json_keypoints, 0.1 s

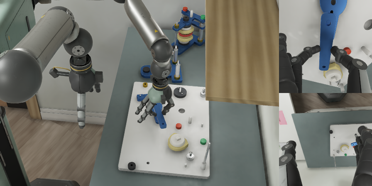R 351 -135 378, 0 0 -100, 0 100 0, 126, tips 0 -75 145, 23 74 147, 0 74 147, -23 74 147. L 568 127 83, 1 0 -100, 95 31 1, 20, tips 0 20 144, 23 -85 143, 0 -18 146, -23 -85 143. Base. Camera 585 -939 1223, -6 72 -70, 100 9 0
{"right": {"points": [351.2, -134.9, 498.4, 350.8, -207.9, 378.4, 350.9, -61.8, 378.5], "thumb": [0.0, -75.3, 145.1], "index": [23.0, 73.6, 146.7], "middle": [0.0, 73.6, 146.7], "ring": [-23.0, 73.6, 146.7]}, "left": {"points": [567.2, 127.2, 202.9, 587.0, 133.1, 83.1, 549.2, 120.8, 82.8], "thumb": [0.0, 20.0, 144.4], "index": [23.0, -84.6, 142.5], "middle": [0.0, -17.5, 146.2], "ring": [-23.0, -84.9, 142.6]}, "base": [0.0, 0.0, 0.000]}

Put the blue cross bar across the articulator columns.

{"right": {"points": [350.9, -134.6, 498.5, 350.7, -207.7, 378.5, 350.8, -61.6, 378.5]}, "left": {"points": [577.0, 180.3, 219.0, 589.7, 183.4, 99.0, 565.8, 176.5, 98.9], "thumb": [0.0, 2.1, 137.0], "index": [23.0, -83.6, 142.5], "middle": [0.0, 9.8, 132.6], "ring": [-23.0, -88.6, 140.1]}, "base": [0.0, 0.1, 0.000]}
